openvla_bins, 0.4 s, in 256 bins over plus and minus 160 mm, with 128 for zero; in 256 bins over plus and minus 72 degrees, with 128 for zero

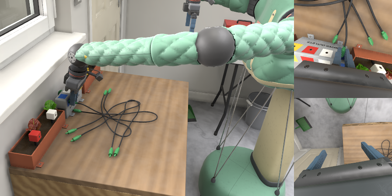R 211 -350 1418, -8 86 51, 4 52 -86, 110. L -300 12 1168, -25 82 51, -14 50 -86, 12. Camera 710, 8 -86 -51

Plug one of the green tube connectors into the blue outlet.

129 128 128 128 128 128 255 129 126 126 128 128 128 52
